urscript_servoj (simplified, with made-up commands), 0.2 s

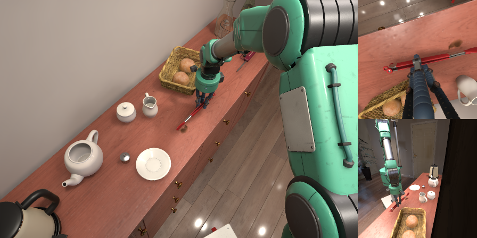R joints 18 30 23 87 0 39 109, 739 -231 54, 0 -1 -100, -80 60 0, 22. Torso joints 158. Camera 210 218 930, 47 -30 -83, -46 -89 6
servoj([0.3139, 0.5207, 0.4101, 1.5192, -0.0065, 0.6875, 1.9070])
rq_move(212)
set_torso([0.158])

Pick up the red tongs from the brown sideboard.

servoj([0.3115, 0.4857, 0.3952, 1.5264, 0.0326, 0.7200, 1.8365])
rq_move(223)
